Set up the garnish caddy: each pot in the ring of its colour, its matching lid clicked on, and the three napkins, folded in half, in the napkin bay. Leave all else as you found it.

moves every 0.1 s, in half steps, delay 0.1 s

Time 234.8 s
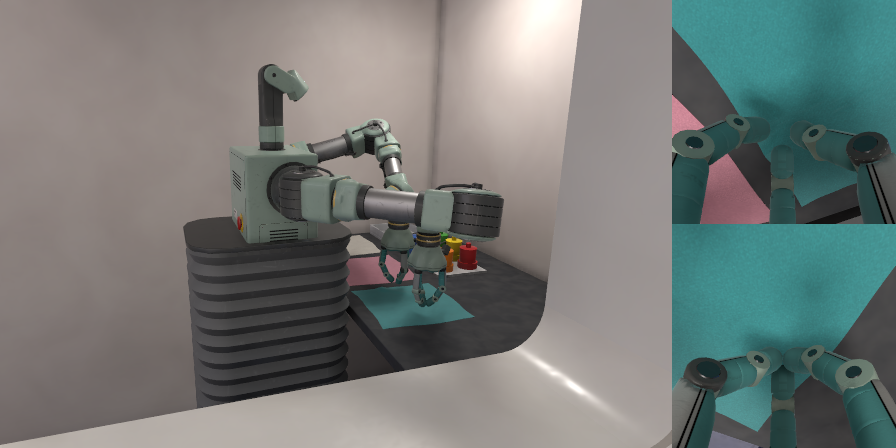C514 R557618525500600500529500404008t500486647i510505646m490505647e561546456 L544618565500600501531501405022t500518646i518489647m486490647e530521623

R496498503500524500500t500469498i531518498m469518498 L498498498500492500500t500529500i524487500m475487500
R496498503500530500500t500483497 L498498498500490498500t500527500i523487499m478488499
R497498505500534500500i508505498 L497498496500488498500i515491500m485492499
R497498505500536500500 L497498496500488500500
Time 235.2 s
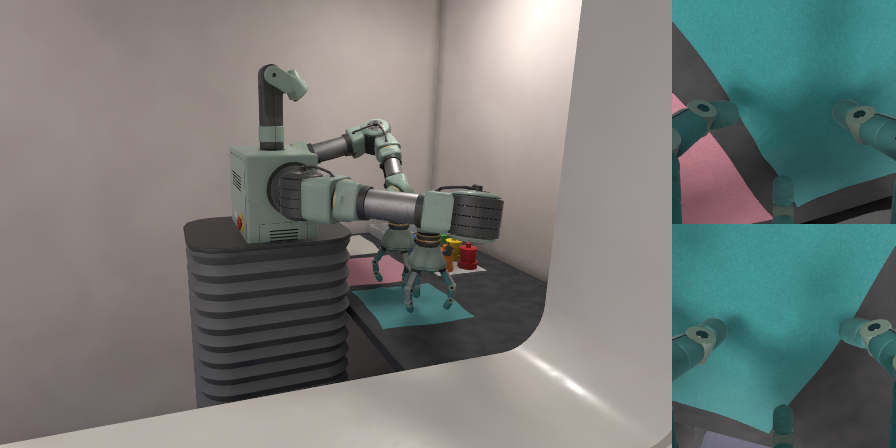C514 R557618525500600500517500402096t500443647i549527647m451527648e561547456 L544618565500600501535501406085t500552647i543475647m457474648e530521622

R497498505500536500500i500501500m500501500 L499498496500486500500t500502500i503498500
R497498505500538498500 L500498498500486500500m499500500
R497498505500538498500 L500500498500486500500
R497498505500538500500 L500500498498488500500t500499500
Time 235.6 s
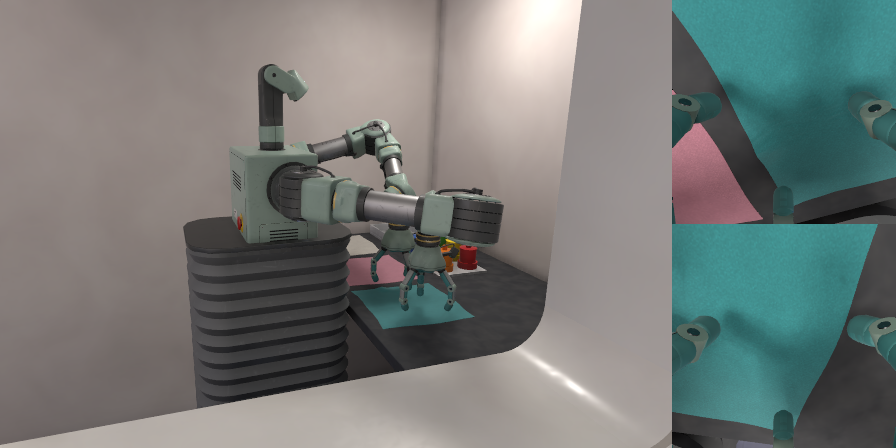C514 R557618526500600500496500400102t500441646i551530647m448529647e561549457 L544618564500600501542501409102t500560646i551470647m449470647e530522622

R496498503500536500500 L498498498498488500500
R496498503500536500500 L498498498500488498500
R496498503498536500500 L497498496500488498500
R497498505498538500500 L499498496500488500500
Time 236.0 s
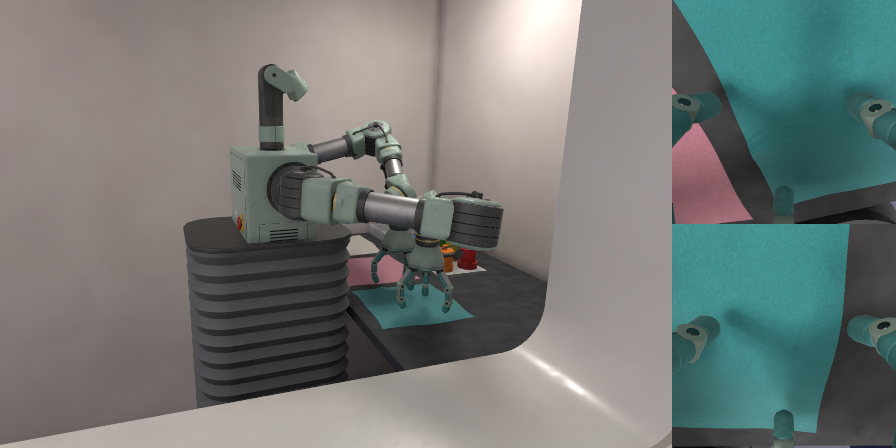C514 R556618526500600500475500403102t500441646i551530647m449529647e561550457 L544618564500600500548500412102t500559646i551470647m449470647e530522622

R497498505500538500500 L499498496500486500500
R497498505500538500500 L500498498500486500500
R497498505500536500500 L498500498500486500500
R497498505500536500500 L498500498500488500500
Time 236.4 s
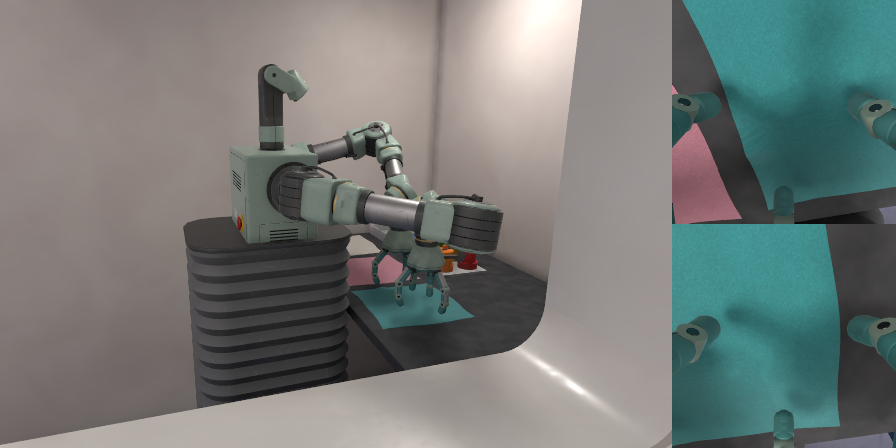C514 R556619527500600500455500411102t500441646i551530647m449529647e561552457 L545618563500600500555500416102t500559646i551470647m449470647e531523621

R497498505500536498500 L497500496500488500500
R497498505500538498500 L499498496500488500500
R497498505500538500500 L499498496500486498500
R497498505500538500500 L500498498498486498500
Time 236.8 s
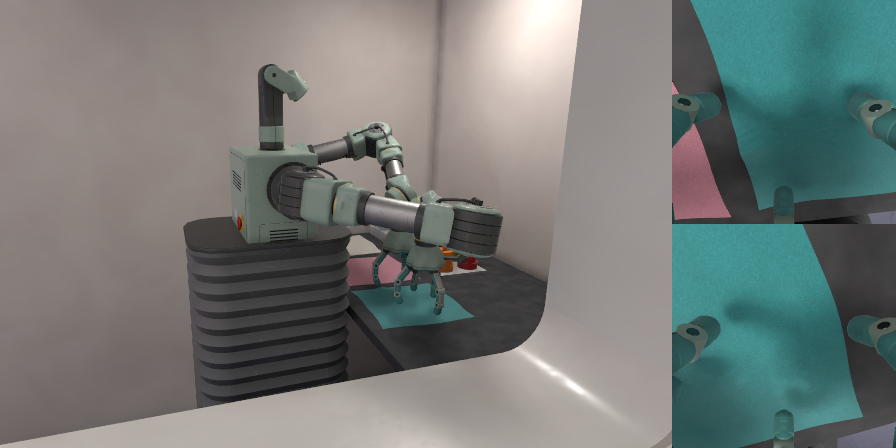C514 R556619527500600500437500422102t500441646i551530647m449529647e562554458 L545619562500600501561501421102t500559646i551470647m449470647e531523621

R497498505500536500500 L498498498498488500500
R496498503500536500500 L498498498500488500500
R497498505500536500500 L498498498500488500500
R497498505500538500500 L499498496500486500500
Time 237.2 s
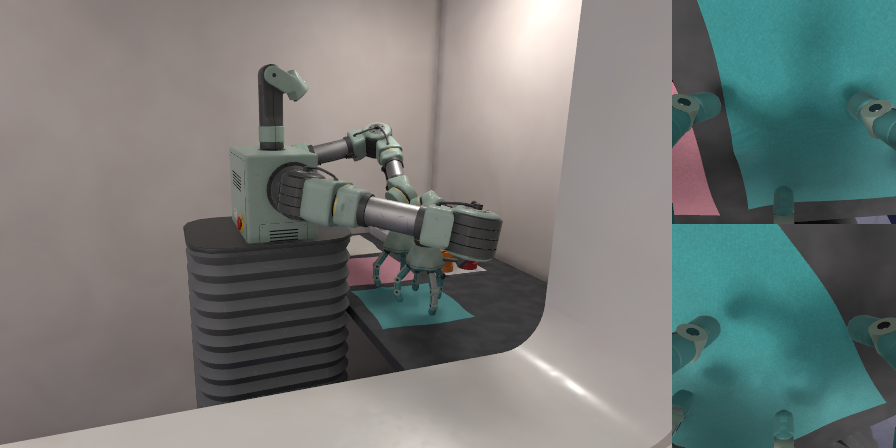C514 R556619528500600500422500437102t500441646i551530647m449529647e561556458 L545619562500600500566500425102t500559646i551470647m449470647e531524621

R497498505500538500500 L499502496500488500500
R497496505500538498500 L499506494500488500500
R497500505500534498500 L499512494500490498500
R495506505500530500500 L501518494
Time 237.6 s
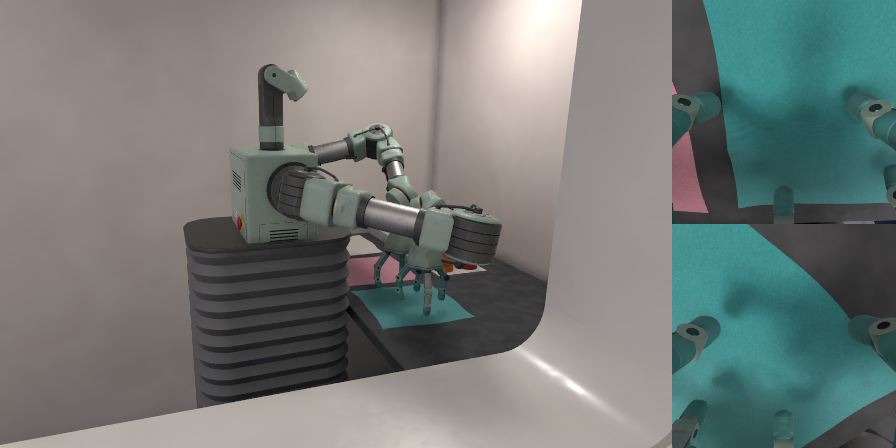C514 R556619528500600500410500456102t500441646i551530647m449529647e561557459 L545619561500600500572500430102t500559646i551470647m449470647e532525620

R495514507500522500500 L499520494
R496522511 L499516494
R496524511 L497510496
hold
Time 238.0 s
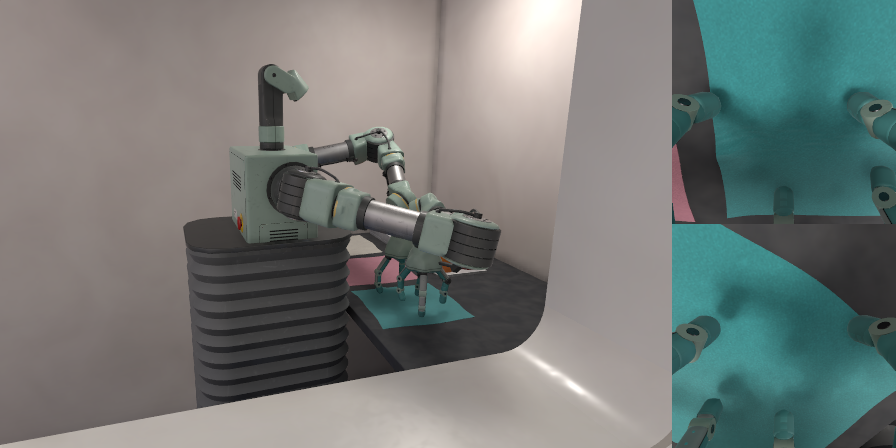C514 R556621529500600500405500469102t500441646i551530647m449529647e561560460 L546622560500600500574500432102t500559646i551470647m449470647e532527619

L498500500
hold
R496498501
hold
hold
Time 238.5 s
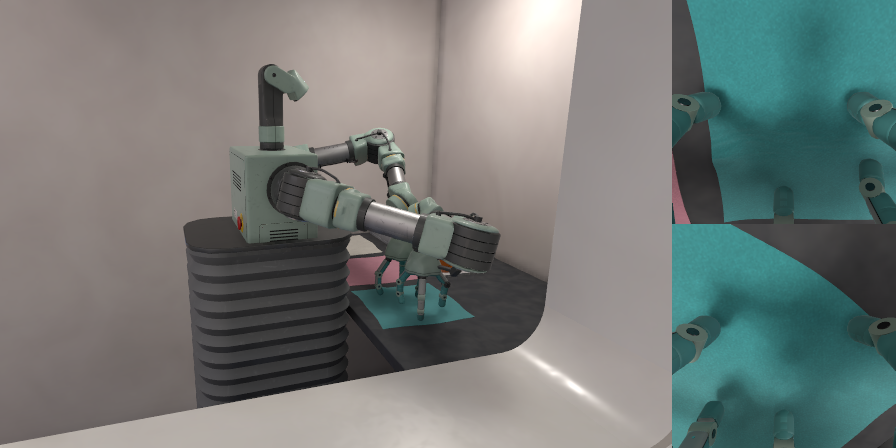C514 R556623530500600500405500469102t500441646i551530647m449529647e562562460 L546623559501600500574500432102t500559646i551470647m449470647e533528618

R496500501 L498502502
R496504501 L498504502
R496506501 L496506503
R498506502 L496506501
R498506502 L496508501
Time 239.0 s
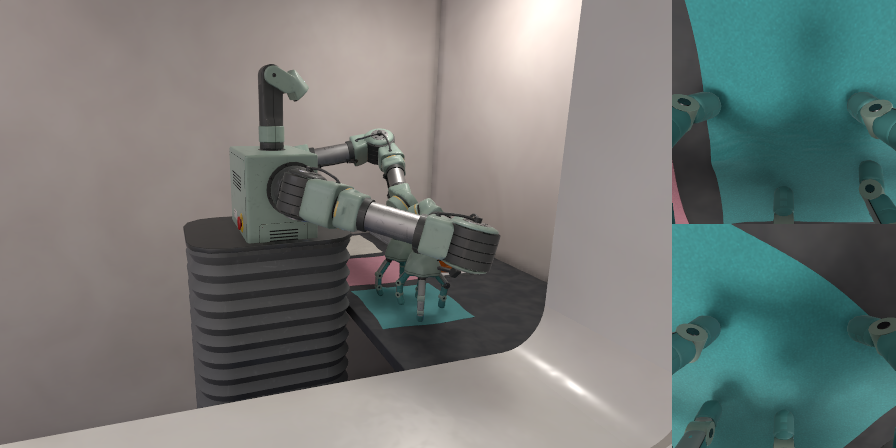C514 R555624530500600500405500469102t500441646i551530647m449529647e561562460 L546624560501600500574500432102t500559646i551470647m449470647e533529618

R498506502 L496508501
R498506500 L498508500
R498506500 L498506500
L498508500
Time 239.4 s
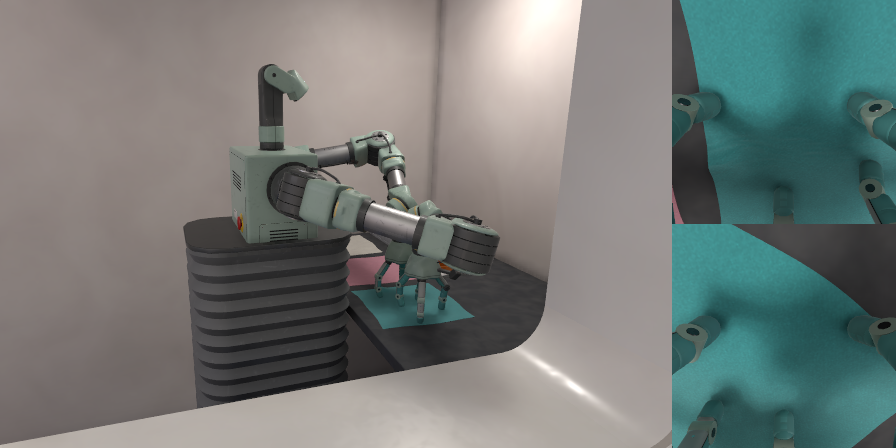C514 R555625530500600500405500469102t500441646i551530647m449529647e561563460 L546625559501600500574500432102t500559646i551470647m449470647e533530618

R498506500 L498506502i500501500
hold
hold
Rt500509500i493496500m507496500 Lt500492500i493505500m507505500
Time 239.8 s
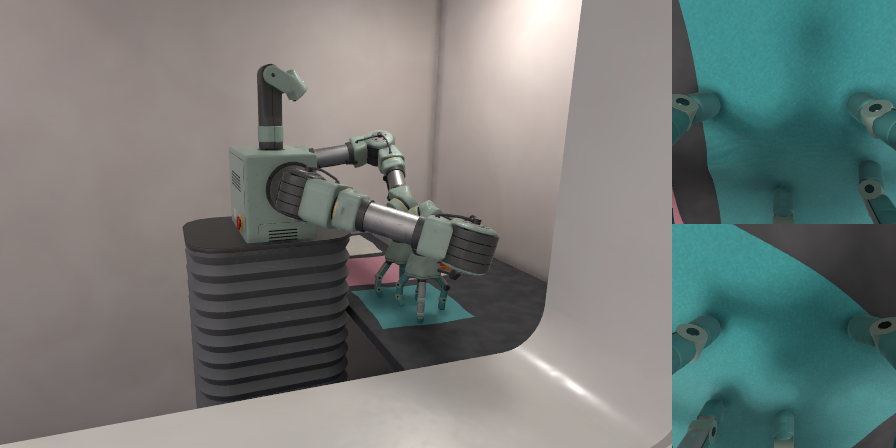C514 R555625530500600500405500469102t500441646i552530647m449529647e561563460 L546625559500600500574500432102t500559646i551470646m449470646e533530618

Rt500503500i497498500m503498500 Lt500497500i496503500m504503500
R498504500t500510500i487492500m513493500 L496504501t500490500i486508500m514509500
Rt500503500i493496500m507497500 L498504500t500497500i499500500m501501500
Rt500501500 Lt500499501i493504501m507504501
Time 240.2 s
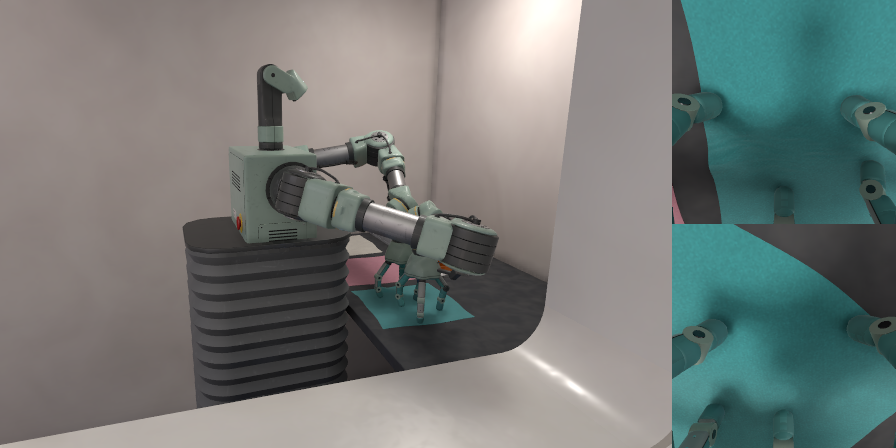C514 R555625530500600500405500469095t500447647i550528646m450528646e561563460 L546626559500600500574500433094t500552646i549472646m451472646e533530618

Rt500509499i482490499m517491499 Lt500492500i482510499m518510499
Rt500519497i471484495m529484495 Lt500482497i471517495m529517495
Rt500523496i467481493m533481493 Lt500477495i467519492m534519492
Rt500495501i503502501m498502501 L498502500t500479495i474515492m527515492
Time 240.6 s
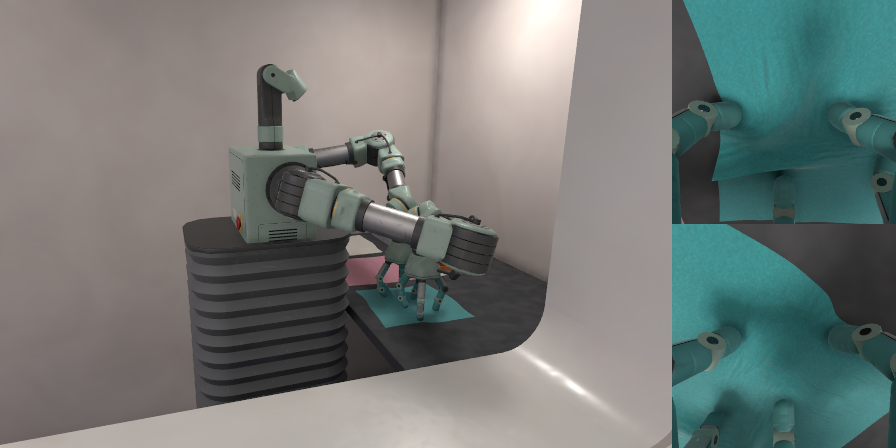C514 R555626530500600500405500469059t500461645i532518645m468519645e561563460 L546626559500600500574500432060t500541645i531482645m468481645e533530618

Rt500487502m484509503 L496500503t500487498i489506498m511506498
R496496501t500482503m481511504 L496496501t500492500i497501502m503502502
Rt500486502i514508502m486508502 Lt500495501i499501503m501501503
Rt500496500i512507501m488507501 Lt500495501i497502501m503502501
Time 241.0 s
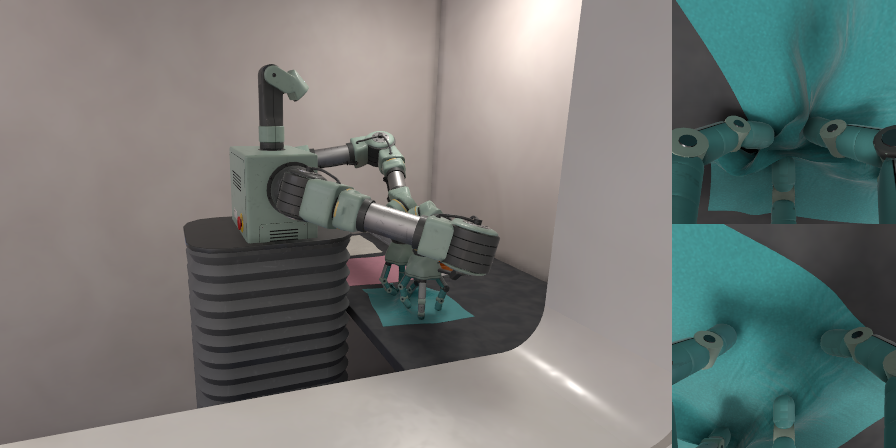C514 R556626530500600500405500469071t500451647i535520646m464521646e561563460 L546626559501600500574500432023t500524643i515491641m485491641e533530618

Rt500502500i511507501m490506501 Lt500494500i495503499m505503499
Ri510506501m490505501 Lt500494499i494503498m506504498
Rt500503500m491505501 Lt500496500i497501500m503502500
Ri510505501 Lt500500501i501499502m499499502
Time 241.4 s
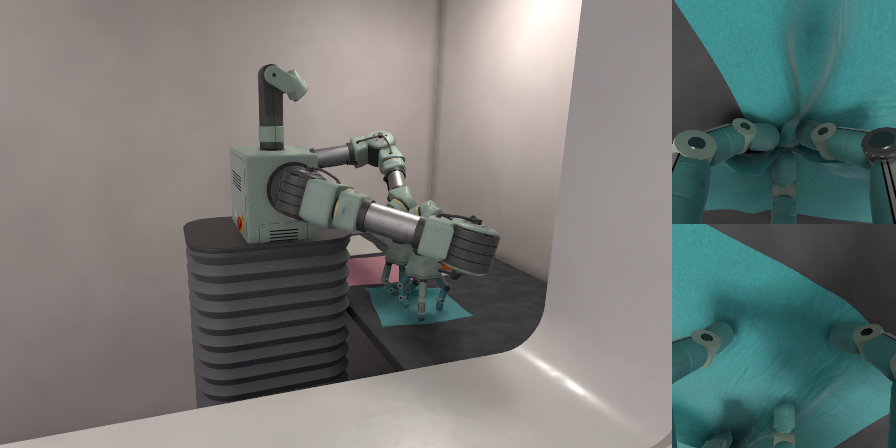C514 R556625530500600500405500469080t500451647i540524646m458524647e561563460 L546626559501600500574500432012t500518643i511494641m489494641e533530618

Lt500502502i503498503m497498503
Lm497498503
Rm496502500 Li503499502m497498502
Ri506503500m497502500 Lt500502502i503499502m497499502
hold
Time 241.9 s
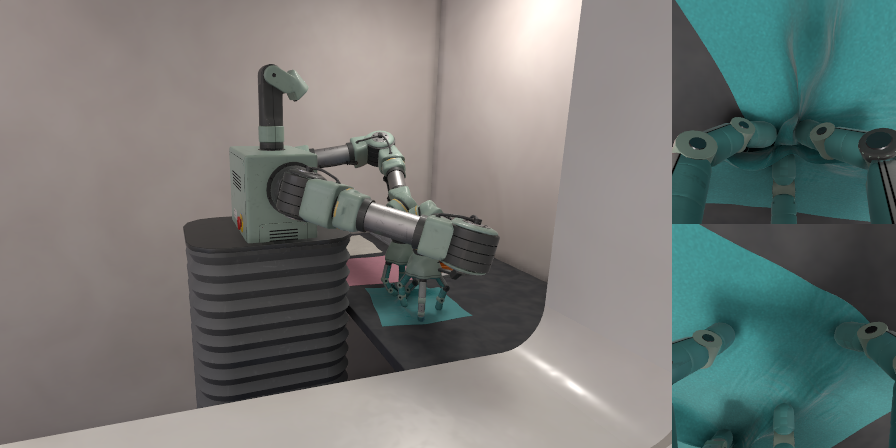C514 R556625530500600500405500469083t500451647i543525647m456525647e561563461 L546626559501600500574499432017t500518645i514492644m486492645e533530618

Rm498501500 Lt500503502i503499502m497498502
R496504499i505502500m499501500 Lt500502501m498499501
Li502499501
R496506499i504502501m499501500 Lt500502501
Rm500501500 Lm498499501
Ri503502501
Rm501500500
hold
Ri502502501m502500500
hold
Rt500502500i501501501
Rt500505500i496498500m505498500 L498502500t500496499i495503498m505503498
L498504500t500489495i486508492m514508492
R498504500t500505500i495498500 Lt500482491i478513485m523513485
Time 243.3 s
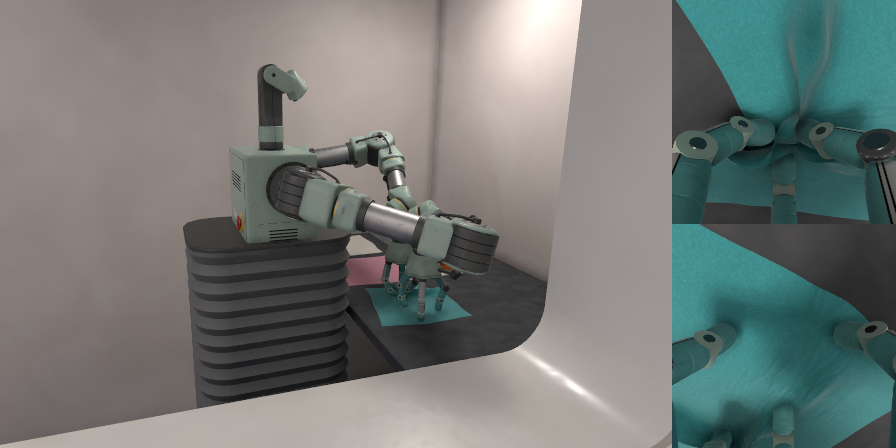C514 R556625530500600500405500469082t500453647i543524647m456525646e562563461 L546626559501600500574499432018t500518645i514492645m486492645e533530618

Rt500505500 L496504503t500483491i479512486
L498502502i482508489
Rt500505499i499500500m501500500 L498504502t500488494
Rt500506499 L498504502
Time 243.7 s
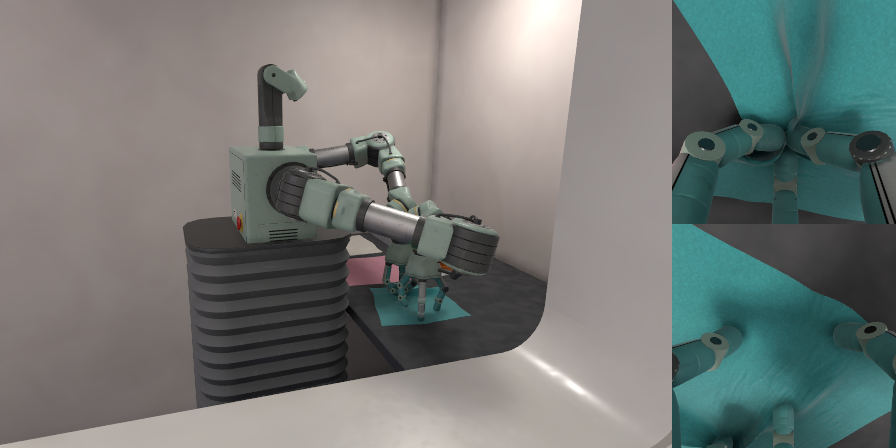C514 R556625530500600500405500469078t500457647i542524646m457524646e562563461 L546626559501600500574499432003t500510642i508497642m492497642e533530618

Li482509489
Rt500504500i499500500 Lm518509489
Rt500504500
Rt500504501 L498506502t500488493
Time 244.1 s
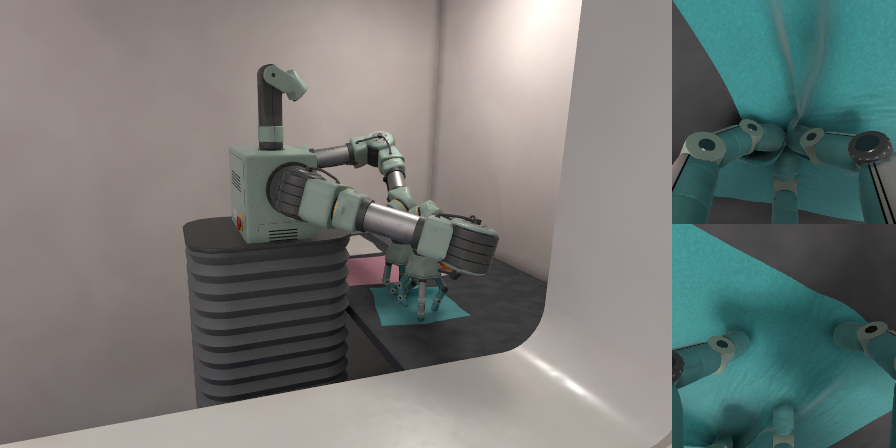C514 R556625530500600500405500469074t500463646i543524646m457524646e562563461 L546626559501600500574499432003t500510643i508497642m492496642e533531618

Rt500504501 L498506502t500487493m518509488
Rt500505500 L498504502i481509488
Rt500506500i500500501
Rt500502499i499499500m501499500
Rt500511497i487492499m513492499
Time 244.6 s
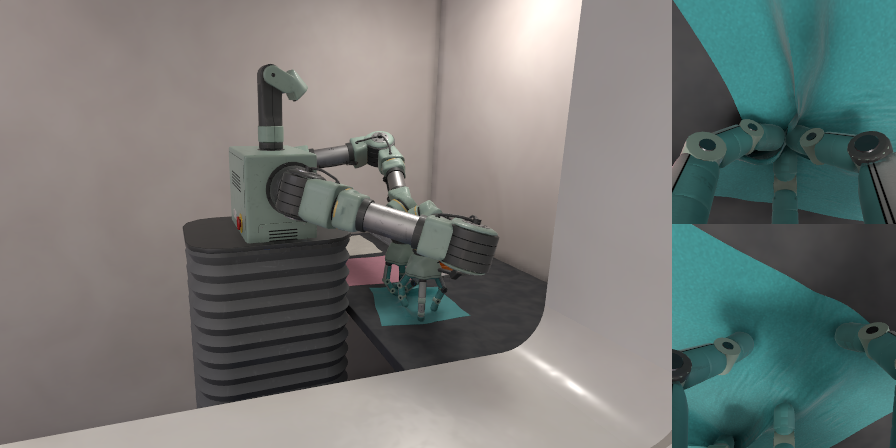C514 R556625530501600500405501469072t500466647i543525646m457525646e561563461 L546626559501600500574499432003t500510643i508497642m492496642e533531618

Rt500519493i476485495m524486495 L498506502
Rt500522491i469482491m531483491
Rt500519493i473485491m528485491 L498504502
Rt500491505i507504504m493504504
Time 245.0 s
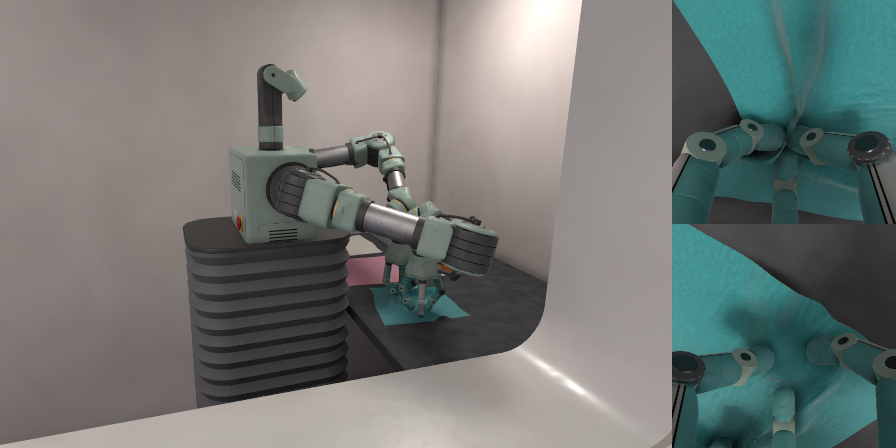C514 R556626530500600500405500469023t500486640i519511641m481511641e561563461 L546626559501600500574499432003t500510643i508497642m492496642e533531618

Rt500490508i507504507m493504507 L498498502
Rt500492507i507504507m493504507
hold
Rt500503502i499499502m501499502 Lm519510487
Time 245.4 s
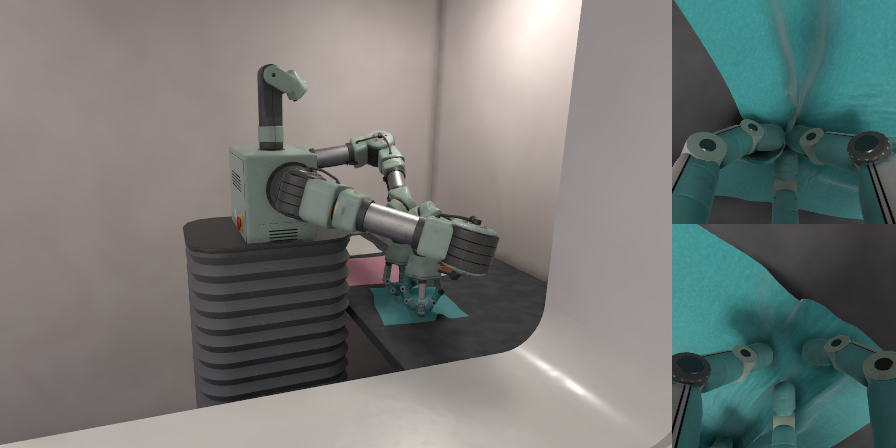C514 R556626530500600500405500469028t500482646i521512645m479512645e561563461 L546626559501600500574499432003t500510643i508497642m492497642e533530618

Rt500504501i497499501m503498501 L498500500
Rt500505500i497498500
Rt500506500i496497500m504497500
Rt500501500i495497500m505497500
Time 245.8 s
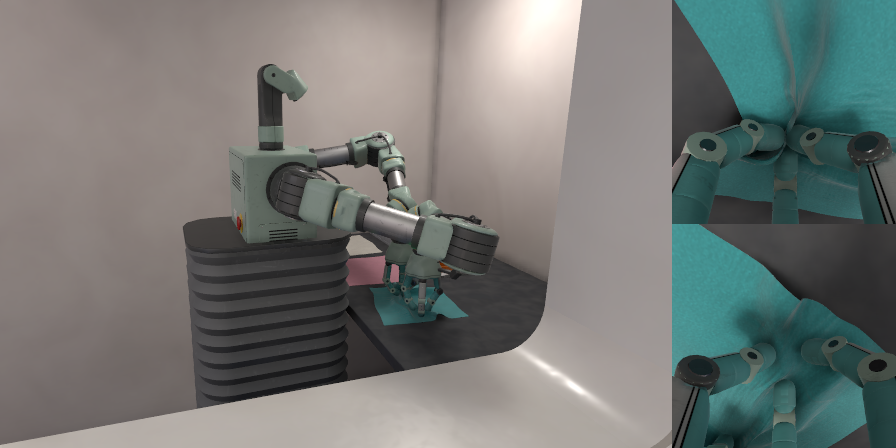C514 R556625530500600500405501469025t500485647i520511647m480512647e561563461 L546626559501600500574499432003t500510643i508497642m492497643e533530618

R498504500t500499500m501499500
Rt500505498i494497498m506497498 Lt500486492
R498504500t500514494i484492492m516491492
Rt500521489i476487485m525486485
Rt500519489i476487484m524486484
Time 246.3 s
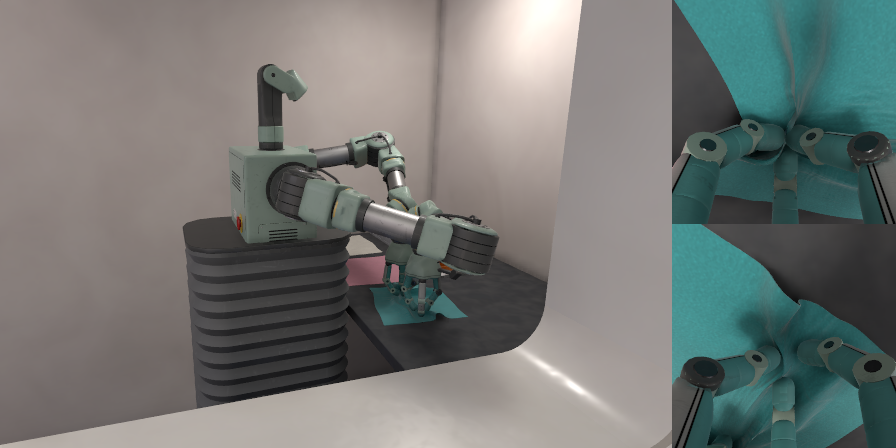C514 R556626530500600500405500469013t500491645i515508646m485509646e561563461 L546626559501600500574500432003t500510643i508497642m492497643e533530618

R498498500
R498500500t500515491i482488487m518489487
R498502498
R498504498
